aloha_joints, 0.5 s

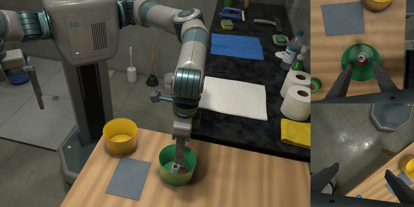R joints 127 50 -107 99 -65 98 -133, 570 -325 260, 0 0 -100, 0 100 0, 128. L joints 103 8 -107 48 -71 87 -89, 782 91 108, 0 0 -100, -81 59 0, 56. Torso joints 654. Camera 1232 -225 742, -69 35 -63, 43 90 2
[1.795, 0.148, -1.872, 0.843, -1.233, 1.522, -1.550, 0.44, 2.214, 0.869, -1.874, 1.722, -1.142, 1.707, -2.320, 1.00, 0.654]

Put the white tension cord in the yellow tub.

[1.761, 0.155, -1.891, 0.887, -1.238, 1.465, -1.320, 0.47, 2.214, 0.868, -1.874, 1.721, -1.142, 1.707, -2.321, 1.00, 0.654]
